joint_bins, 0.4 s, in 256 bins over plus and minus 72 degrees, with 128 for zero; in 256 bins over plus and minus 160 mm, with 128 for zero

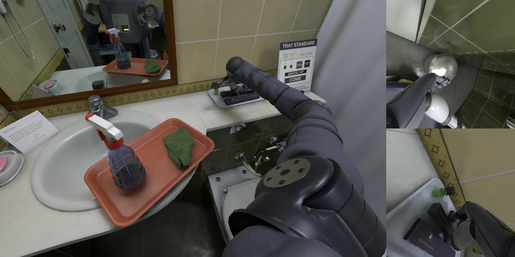R joints 35 73 -24 74 36 -70 11, 498 -726 852, -24 -46 -85, 90 -43 -2, 10, tips 15 28 124, 15 62 126, 6 44 65, -10 41 57, -21 40 52. L joints -37 39 -27 92 75 9 89, 260 243 483, 69 -70 -20, -21 -46 86, 96, tips 15 12 123, 21 -106 124, 4 -106 125, -13 -107 122, -28 -104 102. Torso joints 569. Base. Head -44 43. Camera 110 -57 1286, 53 -51 -68, -69 -72 0

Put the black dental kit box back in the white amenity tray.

127 127 127 127 127 130 129 0 128 128 128 128 128 128 128 129 128 128 128 128 128 129 127 128 128 128 128 128 128 128 255 128 128 128 128 128 128 128 128 128 128 128 128 128 128 128 128 128 128 128 128 128
